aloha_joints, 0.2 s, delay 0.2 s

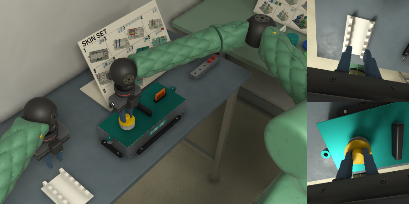R joints 91 26 -93 106 90 -88 69, 706 41 111, 0 0 -100, 19 -98 0, 23. L joints 92 66 -88 121 -87 93 -114, 647 340 161, 0 0 -100, 19 -98 0, 26. Torso joints 646. Camera -65 519 1099, 56 -43 -71, -60 -80 1
[1.606, 1.160, -1.528, 2.118, -1.527, 1.626, -1.992, 0.23, 1.595, 0.454, -1.618, 1.850, 1.577, -1.528, 1.201, 0.21, 0.646]

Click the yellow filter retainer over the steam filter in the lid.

[1.606, 1.160, -1.528, 2.118, -1.527, 1.626, -1.992, 0.23, 1.579, 0.453, -1.625, 1.846, 1.566, -1.522, 1.199, 0.00, 0.646]
